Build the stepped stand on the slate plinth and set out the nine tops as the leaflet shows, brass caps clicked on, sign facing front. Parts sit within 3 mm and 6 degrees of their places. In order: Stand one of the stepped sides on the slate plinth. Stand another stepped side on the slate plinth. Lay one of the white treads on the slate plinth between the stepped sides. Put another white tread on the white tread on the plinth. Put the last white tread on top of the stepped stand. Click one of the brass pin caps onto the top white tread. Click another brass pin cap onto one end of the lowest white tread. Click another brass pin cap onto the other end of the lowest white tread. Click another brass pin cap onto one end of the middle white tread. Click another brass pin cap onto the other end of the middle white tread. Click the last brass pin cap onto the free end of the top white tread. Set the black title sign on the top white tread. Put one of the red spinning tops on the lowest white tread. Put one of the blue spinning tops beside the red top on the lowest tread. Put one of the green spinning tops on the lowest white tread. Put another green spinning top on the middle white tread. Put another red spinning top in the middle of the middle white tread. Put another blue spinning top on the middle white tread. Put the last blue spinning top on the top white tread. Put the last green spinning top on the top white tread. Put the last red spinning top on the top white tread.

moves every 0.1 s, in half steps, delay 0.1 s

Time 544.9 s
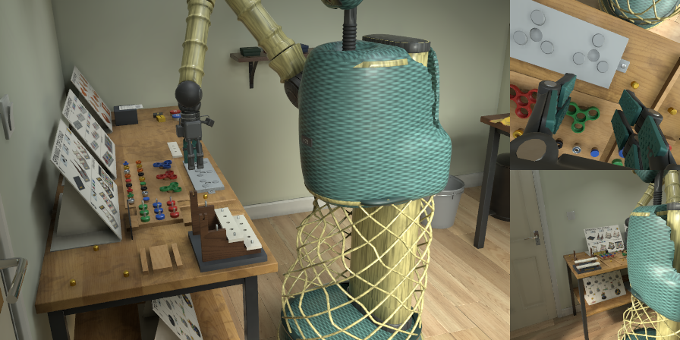C521 R446658674501600499523499403061e471505745

R467510597504540501500e527496543
R467510597504540501500e527496539
R467508597502542501500e525496536
R467508597502542501500e523498536
R466508599504542501500e522500533
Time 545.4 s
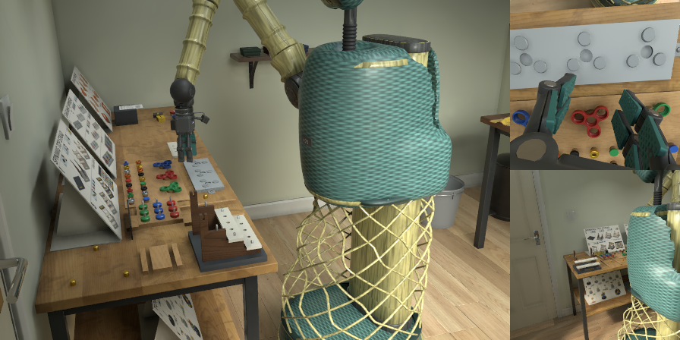C521 R437661700501600498484499401061e478505759

R466508599504540501500e521502529
R467508597504540501500e519502528
R465508596502542501500e515504527
R464510598502542501500e509496505
R466510599504540501500e502490484
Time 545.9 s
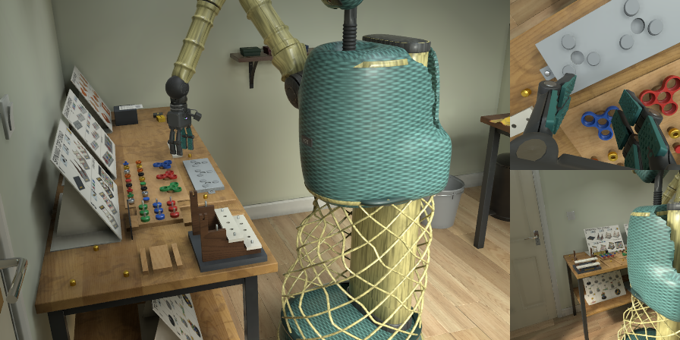C521 R428664726501600498447499415061e483507768

R466506599504542501500e497488474
R467506597502542501500e494494484
R466508599502540501500e487500486
R466508599502540501500
R467508597504542501500e484510500
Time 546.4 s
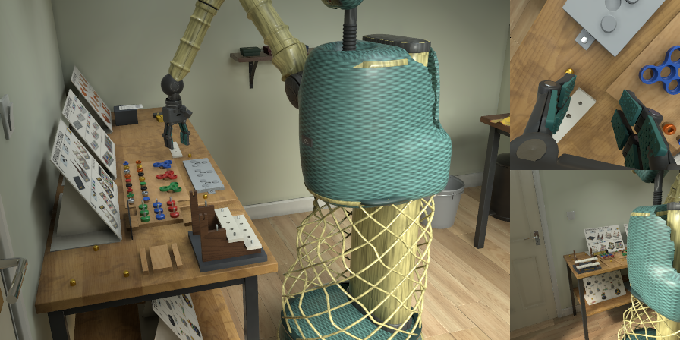C521 R419667754501600499418500443061e482507768

R468508593502540501500e480512497
R472508579502534501500e483514501
R479508561502526501500e487514509
R489514539502516501500
R495518517502506501500
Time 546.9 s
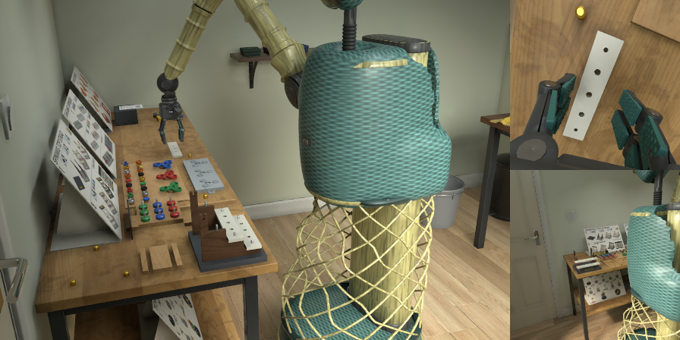C521 R412669775501600499404500471061e478511770

R499514504
hold
hold
hold
hold
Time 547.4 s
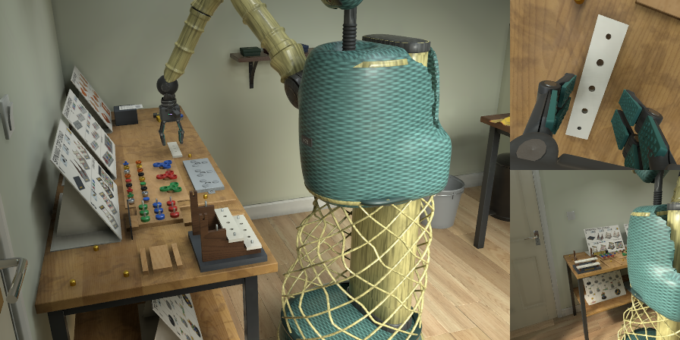C521 R412672776500600500404500472061e476512770

hold
R504504499
R507512498500502500500
R509524496
R507532496
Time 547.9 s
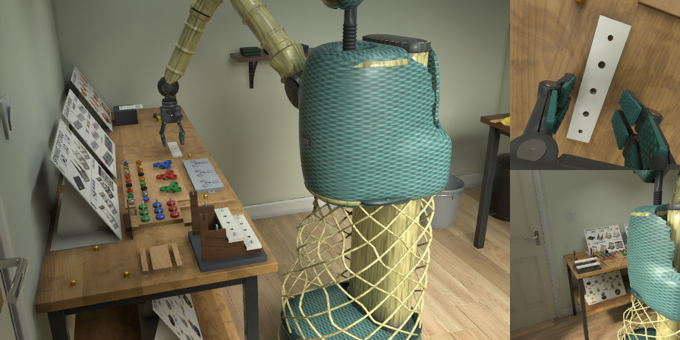C521 R413675776501600500404501473061e474514769

R502528499
R502518501499500502460
R501506498499500502460
R501500498500500500460
R499498498500500500460
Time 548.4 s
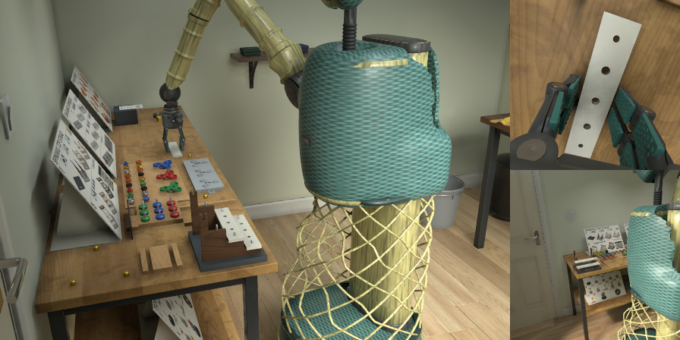C521 R413679776500600500404500473039e471516770

R500500500500500500490
R500500500500500500490
R500498500500500500490
R501486498
R503468497
R506444487e538466492
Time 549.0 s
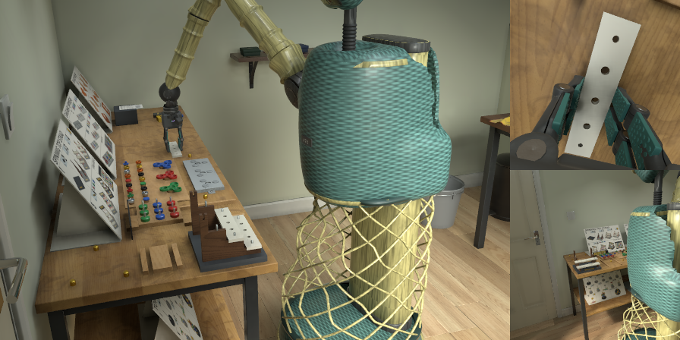C521 R413677775500600500404500473039e474514769

R511428470e547454482
R519436441e537452458
R527458412e520456441
R530476394e509462430
R533484389e504468426
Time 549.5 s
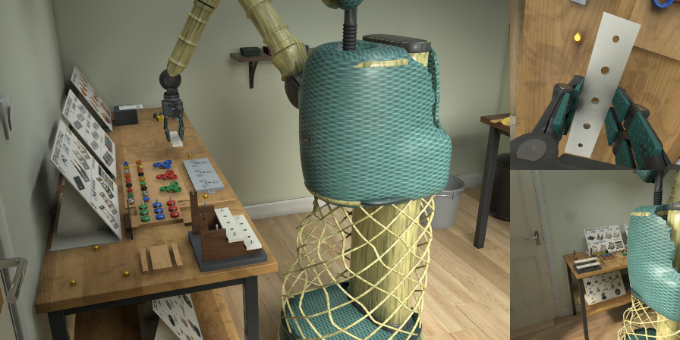C521 R418663760500600500404500473039e481502756

R537488384e502470426
R537488384e503474428
R535490383e506476427
R535490383e508478427
R533488382
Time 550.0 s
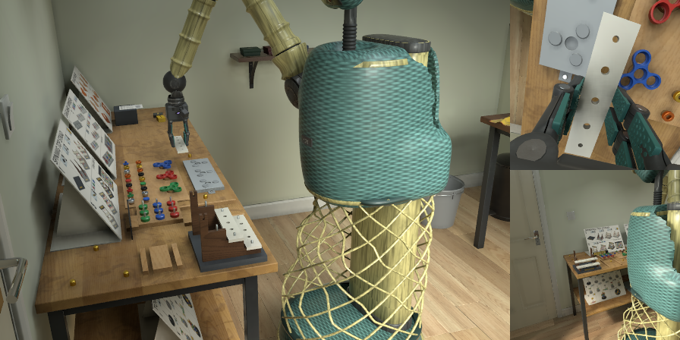C521 R427660729500600501404500473039e483494733

R535488383
R534488385
R535488383e518486434
R535488383
R535488383
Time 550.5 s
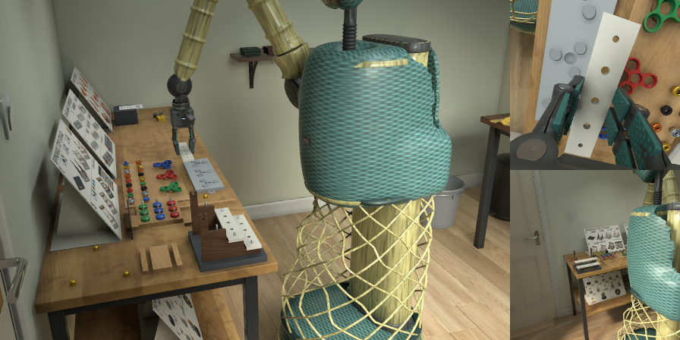C521 R437657698500600501404501473039e487490710

R533488382
R535488383
R535488383e524496442
R535488383
R533488382
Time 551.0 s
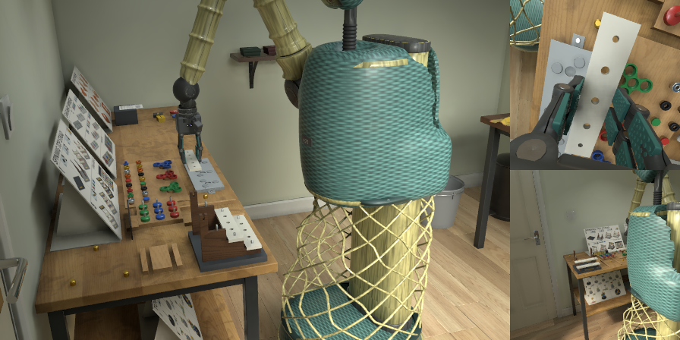C521 R447654666500600501404500473039e496488688

R533488382
R535488383e528504445
R535488381e529506448
R533488382e530508446
R533488381e530510444
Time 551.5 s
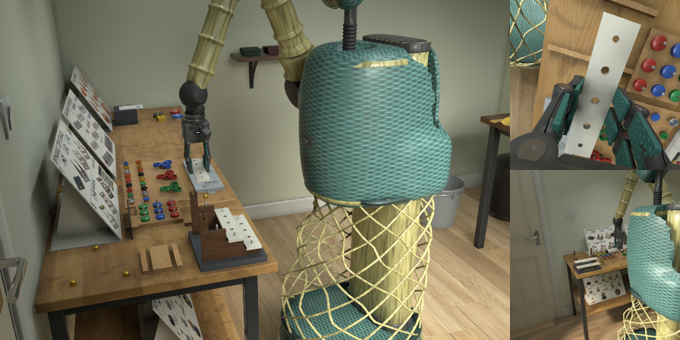C521 R456651635500600501404500473039e506490670

R533488382
R535488383e519512455
R535488381e489512478
R535488383e470514488
R532488384e474518480
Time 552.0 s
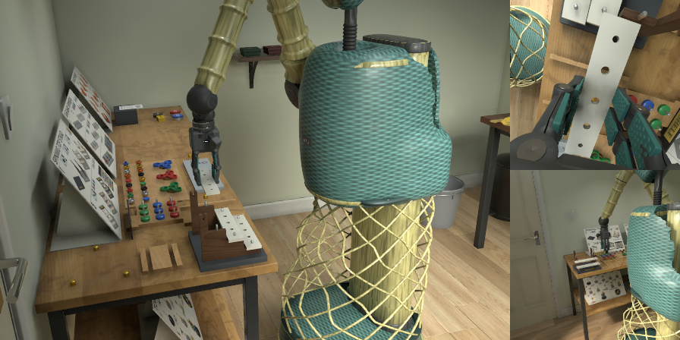C521 R466648603500600502404500473039e509494658

R533488382e481522470
R535488381e476524468
R533488389e457528476
R526492406e449530484
R520496427e451528489
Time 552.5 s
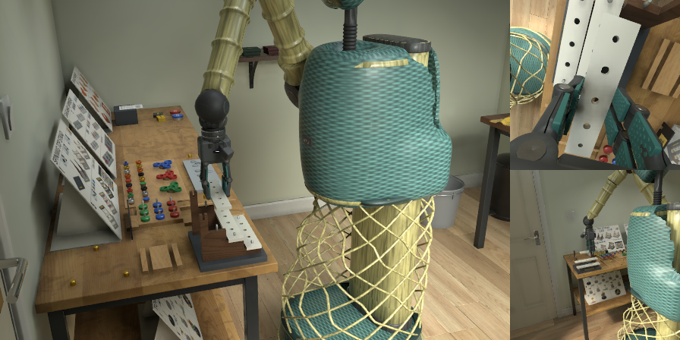C521 R475645573500600502404500473039e501501650

R512506456e463522492
R506516479e473516492
R502512494
R501504498498500499500
hold
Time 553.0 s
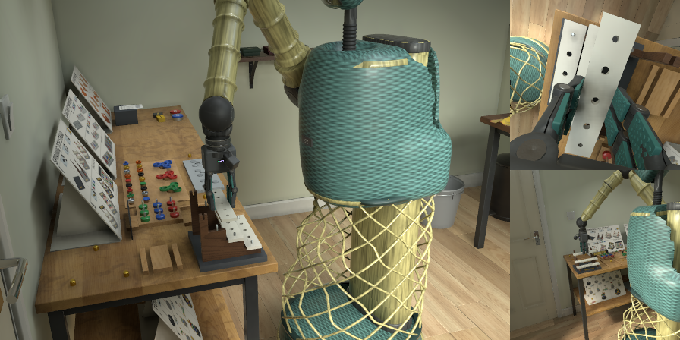C521 R477647564500600501404500473039e495505648

hold
R489500501
R477502500
R469504498
R466508495502500499500
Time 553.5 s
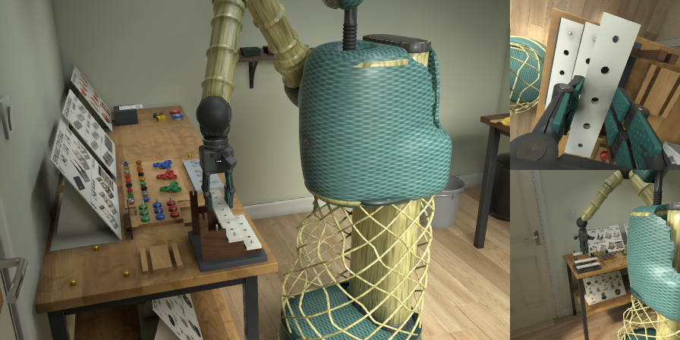C521 R474647564501600500404501473039e492506648

R478512496
R492518498
R500518500499500502500e494510492
R502520501
R500522500
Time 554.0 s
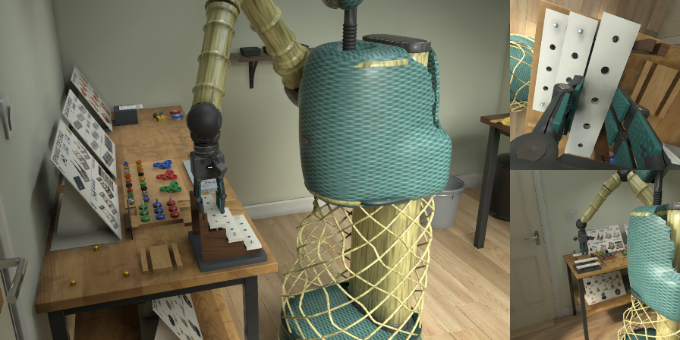C521 R470651563501600501404501473039e489510646

R500518500
R500510500
hold
hold
R500502500500500500514
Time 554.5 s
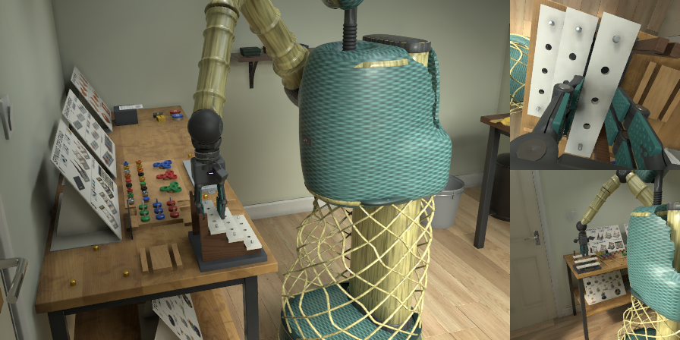C521 R470655563501600501404501473039e489511645

hold
hold
hold
R500490500
R500478500
